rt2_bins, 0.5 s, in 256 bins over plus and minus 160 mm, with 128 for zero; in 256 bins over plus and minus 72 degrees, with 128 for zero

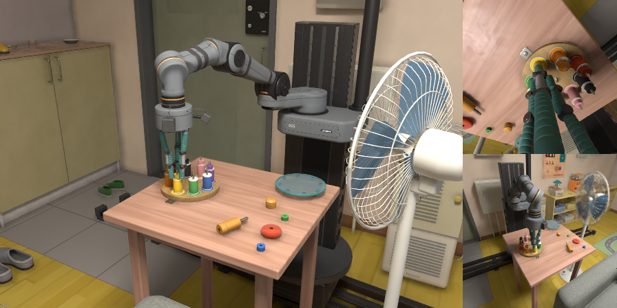R 671 -170 76, 0 0 -100, -12 -99 0, 19. Base. Camera 1534 492 550, -81 -46 -36, -49 87 0

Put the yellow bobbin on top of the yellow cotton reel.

0 128 128 128 128 128 128 179 128 128 128
